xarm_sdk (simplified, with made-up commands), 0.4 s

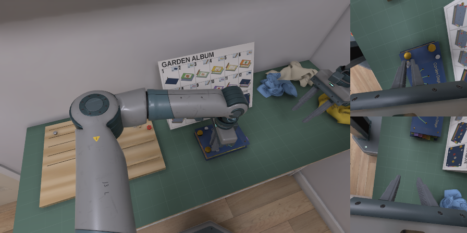R 469 -465 939, 0 26 -97, 100 0 0, 50. L 476 -108 875, 0 1 -100, 99 -17 -1, 14. Base. Camera 223 143 1522, 54 -19 -82, -32 -95 1
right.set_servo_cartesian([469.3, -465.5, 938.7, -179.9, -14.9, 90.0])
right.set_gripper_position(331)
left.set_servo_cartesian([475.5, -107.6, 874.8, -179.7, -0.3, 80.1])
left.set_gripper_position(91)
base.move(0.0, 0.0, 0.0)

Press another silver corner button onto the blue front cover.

right.set_servo_cartesian([469.3, -465.3, 938.8, -179.9, -14.9, 90.0])
left.set_servo_cartesian([466.7, -235.6, 876.2, -180.1, 0.1, 80.1])
left.set_gripper_position(0)
